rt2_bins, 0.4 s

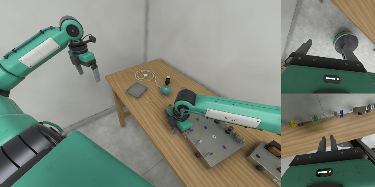R 458 54 82, 0 0 -100, -57 -82 0, 16. L 396 506 282, 0 0 -100, 0 -100 0, 110. Base. Camera 125 46 605, 62 38 -69, 52 -86 0

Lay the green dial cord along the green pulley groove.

0 129 129 121 128 128 160 227 128 128 128 128 128 128 0 128 128 128
